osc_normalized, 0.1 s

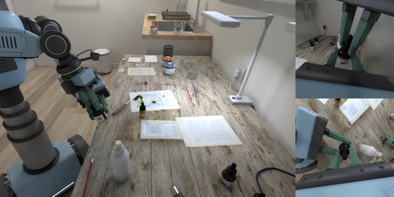R 466 187 939, 24 23 -94, 93 24 29, 27. L 470 197 908, 93 -34 -16, -38 -87 -32, 40. Camera 899 -1 1268, -58 59 -56, 70 71 2

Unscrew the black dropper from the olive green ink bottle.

[0.000, 0.000, 0.000, -0.080, -0.073, 0.317, 1.00, 0.000, 0.000, 0.000, 0.000, 0.000, 0.000, 0.46]
